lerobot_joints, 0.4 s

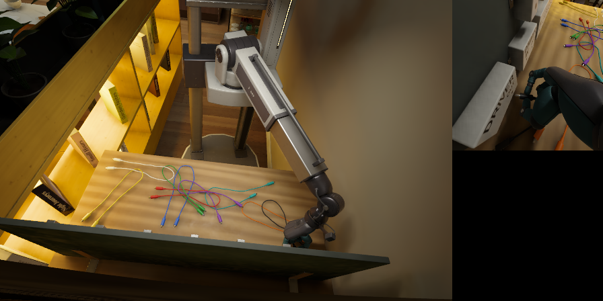R joints -19 78 202 -31 -73 143, 769 144 50, 50 16 -85, -22 -92 -31, 0, tips 17 36 105, 25 56 102, 7 32 70, -8 28 64, -17 31 56. Torso joints 705. Base. Camera 907 -211 899, -57 15 -81, 12 99 9
{"j1.pos": -19.0, "j2.pos": 78.4, "j3.pos": 201.5, "j4.pos": -30.7, "j5.pos": -73.4, "j6.pos": 143.1, "grip.pos": 0, "thumb_x.pos": 17.3, "thumb_y.pos": 36.1, "thumb_z.pos": 105.3, "index_x.pos": 25.3, "index_y.pos": 55.6, "index_z.pos": 102.3, "middle_x.pos": 6.8, "middle_y.pos": 32.3, "middle_z.pos": 69.8, "ring_x.pos": -7.7, "ring_y.pos": 28.4, "ring_z.pos": 63.8, "little_x.pos": -17.0, "little_y.pos": 31.1, "little_z.pos": 56.1, "t1.pos": 705.0, "forward.pos": 0.0, "left.pos": 0.0, "turn_left.pos": 0.0}

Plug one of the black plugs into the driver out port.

{"j1.pos": -18.5, "j2.pos": 78.6, "j3.pos": 215.4, "j4.pos": -30.8, "j5.pos": -73.9, "j6.pos": 142.9, "grip.pos": 0, "thumb_x.pos": 19.4, "thumb_y.pos": 45.4, "thumb_z.pos": 98.9, "index_x.pos": 21.6, "index_y.pos": 47.9, "index_z.pos": 97.0, "middle_x.pos": 6.8, "middle_y.pos": 32.3, "middle_z.pos": 70.3, "ring_x.pos": -8.1, "ring_y.pos": 28.5, "ring_z.pos": 62.9, "little_x.pos": -16.3, "little_y.pos": 31.3, "little_z.pos": 57.1, "t1.pos": 705.0, "forward.pos": 0.0, "left.pos": 0.0, "turn_left.pos": 0.0}
